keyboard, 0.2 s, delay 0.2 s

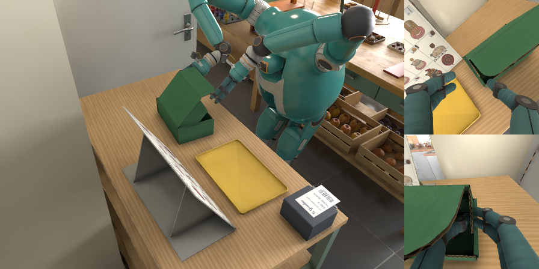R -79 768 1208, -77 48 -43, -49 -1 87, 0, tips 0 -7 145, 12 8 146, -12 9 146. L 67 692 1022, -63 76 -14, 17 31 94, 56, tips 0 37 145, 12 -37 146, -12 -36 147. Base. Camera 888, 1 65 76, 100 -2 0

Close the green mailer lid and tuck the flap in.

L> a10 r14 w12 k4 e9 l8
